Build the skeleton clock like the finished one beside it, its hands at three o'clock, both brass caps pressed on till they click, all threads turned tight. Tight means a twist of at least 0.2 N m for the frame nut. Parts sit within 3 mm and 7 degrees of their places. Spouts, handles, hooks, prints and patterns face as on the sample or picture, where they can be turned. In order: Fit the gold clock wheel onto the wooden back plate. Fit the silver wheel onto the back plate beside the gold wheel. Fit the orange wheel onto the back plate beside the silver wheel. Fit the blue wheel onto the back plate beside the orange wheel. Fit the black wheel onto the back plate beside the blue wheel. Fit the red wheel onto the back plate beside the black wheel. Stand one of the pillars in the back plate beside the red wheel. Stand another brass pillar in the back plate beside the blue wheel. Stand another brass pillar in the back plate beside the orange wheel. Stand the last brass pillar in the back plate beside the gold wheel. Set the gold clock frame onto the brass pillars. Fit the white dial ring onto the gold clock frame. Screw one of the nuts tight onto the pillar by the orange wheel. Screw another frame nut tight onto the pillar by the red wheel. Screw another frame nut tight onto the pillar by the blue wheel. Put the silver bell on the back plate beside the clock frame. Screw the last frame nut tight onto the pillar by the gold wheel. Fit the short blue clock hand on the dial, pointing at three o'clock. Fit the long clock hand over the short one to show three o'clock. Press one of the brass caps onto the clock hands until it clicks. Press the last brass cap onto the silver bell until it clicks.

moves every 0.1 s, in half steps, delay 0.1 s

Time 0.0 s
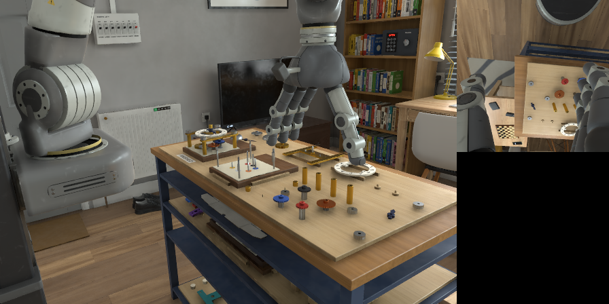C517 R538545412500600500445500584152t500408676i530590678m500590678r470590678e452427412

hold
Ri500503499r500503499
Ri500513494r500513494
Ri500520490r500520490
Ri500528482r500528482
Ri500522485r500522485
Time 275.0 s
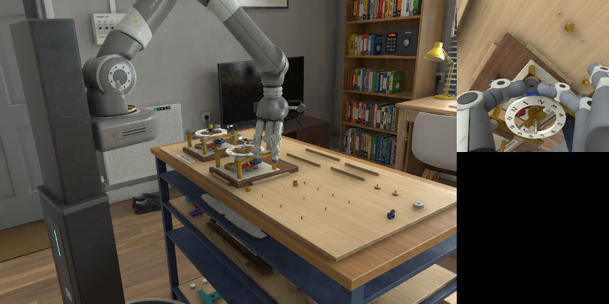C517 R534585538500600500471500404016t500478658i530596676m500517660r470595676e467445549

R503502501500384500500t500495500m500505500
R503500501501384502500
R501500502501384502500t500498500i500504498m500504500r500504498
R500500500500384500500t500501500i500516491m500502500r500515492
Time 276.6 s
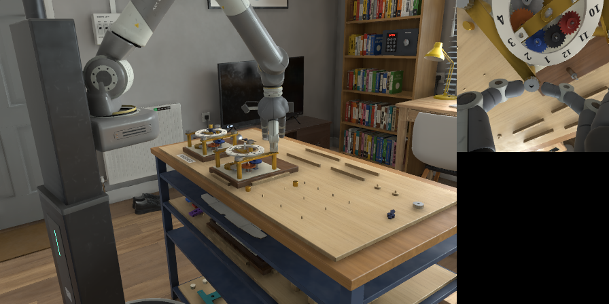C517 R534586539500600500502500600025t500475658i530625657m500523661r470624658e474441516

R500500500500498500500
Rr500502498
R498500501500502500500t500504500m500495500
R500500500500504500500t500505500m500494500
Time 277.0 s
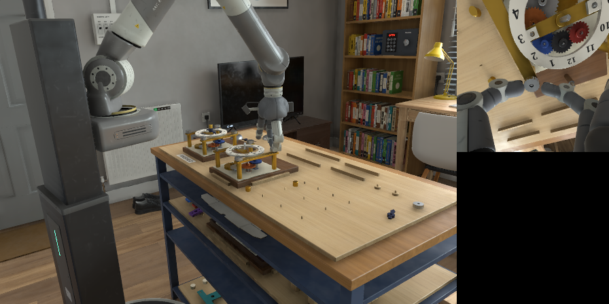C517 R534586539500600500492500600025t500475658i530623659m500523661r470623658e475441515

R500500500500506500500r500502498
R500500500500518500500t500499499m500494499r500502498
R500500500500536500500t500502498i500501499m500495497r500501499
R500502500500568500500i500499500r500500499
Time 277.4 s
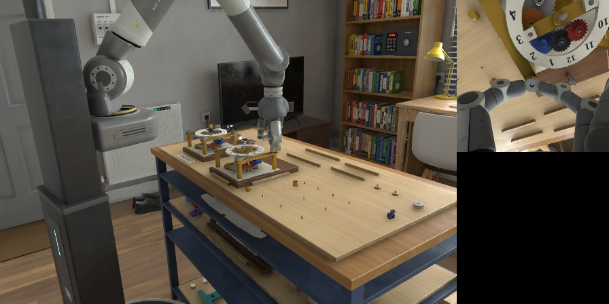C517 R534585539500600500499500600018t500477659i530623659m500518661r470623659e475441515

R502500499500600500500t500504498i500499501m500495497r500499500
R502500499500612500500t500504498i500499501m500495498r500499501
R502500499499614498500t500505498i500500499m500494498
R501500497499614498500i500499501m500493497r500502499
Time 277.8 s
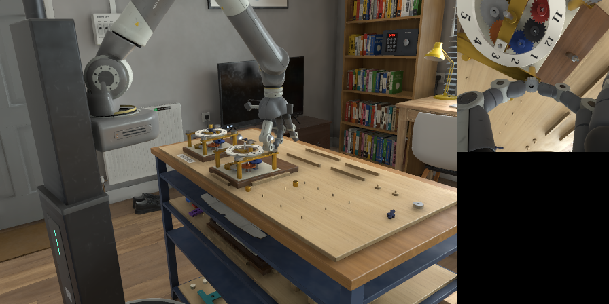C517 R534586539500600500562500578017t500477658i530620661m500517660r470617663e473441522

R501500497500614500500t500506498m500492497
R501500497500614500500t500506497i500495504m500491496r500499501
R501500497500614500500t500507497i500498502m500490496r500497502
R499502498500612500500t500508496m500489495
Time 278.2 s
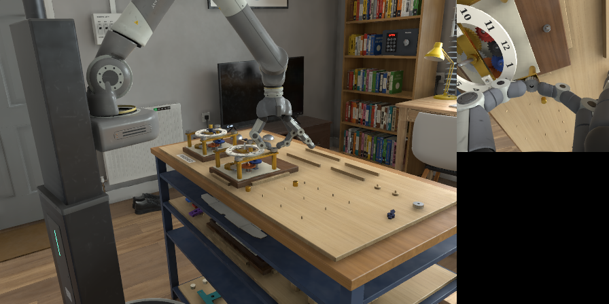C517 R535586538500600500600500502016t500478658i530619662m500517660r470619662e471441530

R498502497500612500500i500499501m500488494
R496502498500614500500t500509496r500496503
R496502498500614500500i500499501m500487493r500495504
R497502499498612501500
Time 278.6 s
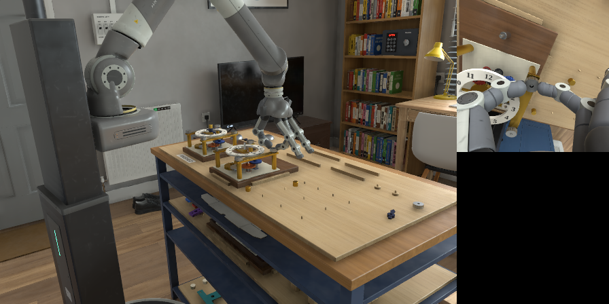C517 R535586538500600501557500418016t500478658i530616664m500517660r470614665e468443541

R497502499498612501500t500510495i500499500m500485493r500497502
R496502500500614500500
R496502500500606500500t500511494i500499501m500484491
R498502501500564500500i500494504m500483491r500498501
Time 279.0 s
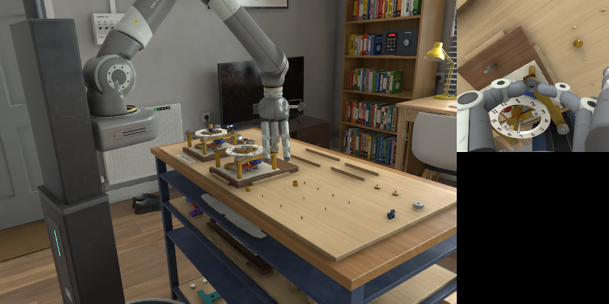C517 R534586538500600500484500401016t500478658i530615665m500517660r470610668e467445549

R498502501498520501500
Rt500512493i500498501m500482490r500497502
Rt500513493i500504497m500481489r500496502
Rt500510495i500506496m500485492r500497502
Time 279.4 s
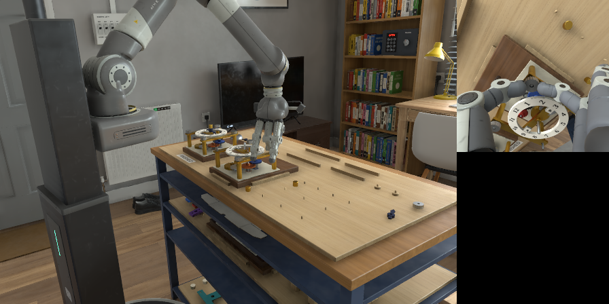C517 R534586538500600500457500410016t500478658i530606672m500517660r470608670e466447553

R498502501500488500500t500503499i500502499m500495498r500500499
R498502501500470500500t500499500i500499501m500501500r500503498
R500502500500434500500t500497500m500502500
R500502500500400500500t500496500m500504500r500502499
